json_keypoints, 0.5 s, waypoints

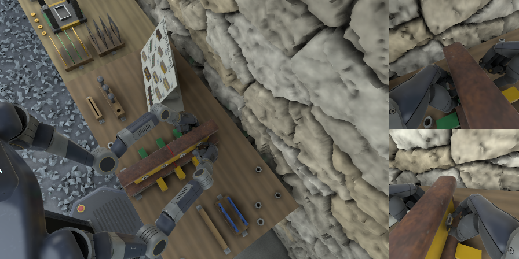R 655 -37 89, -1 71 -71, 100 0 -1, 10, tips 15 29 124, 15 65 125, 6 44 74, -10 40 66, -22 39 60. L 654 43 91, 0 -36 -93, -100 0 0, 13, tips 15 -28 124, 16 -69 126, 6 -45 64, -10 -42 57, -22 -41 51. Base. Camera 321 -341 1286, 27 30 -91, 83 -55 7
{"right": {"points": [656.1, -122.1, 173.8, 640.2, -37.5, 88.8, 670.6, -37.4, 88.6], "thumb": [15.0, 28.8, 124.3], "index": [14.9, 64.8, 125.5], "middle": [6.1, 43.7, 74.3], "ring": [-10.0, 40.4, 66.1], "little": [-21.7, 39.3, 59.6]}, "left": {"points": [653.8, 85.8, 202.6, 637.1, 42.6, 90.6, 670.5, 42.5, 90.7], "thumb": [15.3, -28.2, 123.8], "index": [15.6, -68.5, 125.5], "middle": [6.4, -44.7, 64.2], "ring": [-10.2, -41.9, 57.0], "little": [-22.1, -41.4, 51.2]}, "base": [0.0, 0.0, 0.000]}

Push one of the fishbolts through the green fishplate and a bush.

{"right": {"points": [655.9, -121.1, 174.0, 640.3, -36.6, 89.0, 670.0, -36.5, 88.8], "thumb": [16.0, 29.6, 124.3], "index": [15.3, 65.0, 125.5], "middle": [6.0, 43.0, 74.9], "ring": [-10.2, 40.2, 65.5], "little": [-21.5, 39.3, 59.7]}, "left": {"points": [654.8, 84.9, 202.7, 632.4, 43.1, 90.3, 676.5, 43.0, 90.2], "thumb": [14.7, -19.6, 124.6], "index": [15.2, -73.3, 125.7], "middle": [6.4, -43.6, 74.2], "ring": [-10.1, -40.1, 63.5], "little": [-21.2, -39.2, 59.3]}, "base": [0.5, 0.5, 0.000]}
